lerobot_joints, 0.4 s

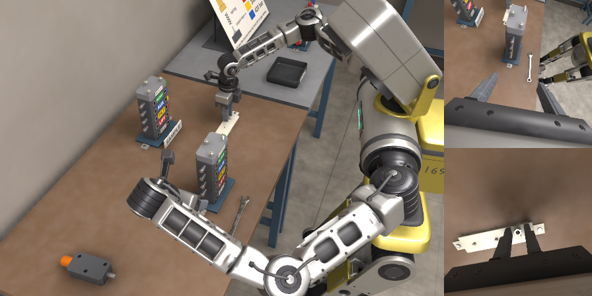R joints 94 50 -115 84 -84 68 44, 494 -315 873, 0 0 -100, -22 -98 0, 25. L joints 72 47 -46 72 -69 106 -72, 489 244 1081, -14 -65 -75, -98 22 0, 79. Torso joints 425. Base. Camera 289 853 1856, 14 -71 -69, -98 -19 0
{"right_j1.pos": 94.4, "right_j2.pos": 50.2, "right_j3.pos": -115.5, "right_j4.pos": 83.7, "right_j5.pos": -84.4, "right_j6.pos": 68.2, "right_j7.pos": 44.4, "right_grip.pos": 22, "left_j1.pos": 72.2, "left_j2.pos": 47.2, "left_j3.pos": -46.2, "left_j4.pos": 71.9, "left_j5.pos": -68.9, "left_j6.pos": 105.9, "left_j7.pos": -71.7, "left_grip.pos": 72, "t1.pos": 424.5, "forward.pos": 0.0, "left.pos": 0.0, "turn_left.pos": 0.0}

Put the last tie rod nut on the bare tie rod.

{"right_j1.pos": 94.4, "right_j2.pos": 50.2, "right_j3.pos": -115.5, "right_j4.pos": 83.7, "right_j5.pos": -84.4, "right_j6.pos": 68.2, "right_j7.pos": 44.4, "right_grip.pos": 0, "left_j1.pos": 72.2, "left_j2.pos": 47.2, "left_j3.pos": -46.2, "left_j4.pos": 71.9, "left_j5.pos": -68.9, "left_j6.pos": 106.0, "left_j7.pos": -71.7, "left_grip.pos": 72, "t1.pos": 424.5, "forward.pos": 0.1, "left.pos": 0.0, "turn_left.pos": 0.0}
